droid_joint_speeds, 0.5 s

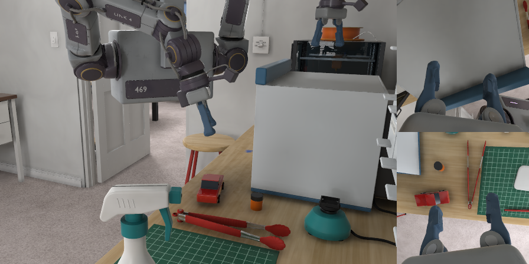R joints 132 13 60 106 43 -23 126, 387 -8 244, 18 29 -94, 89 -45 3, 72. L joints 170 -4 -55 96 -52 -77 -3, 290 398 428, 0 0 -100, 0 -100 0, 72. Torso joints 596. Base. Camera 1117 -347 451, -89 38 -26, 39 92 1

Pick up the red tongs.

[0.00, 0.00, 0.00, 0.00, 0.00, 0.00, 0.00, 0.00, 0.00, 0.00, 0.00, 0.00, 0.00, 0.00, 0.00, 0.00, 0.000, 0.026, -0.016, 0.142]
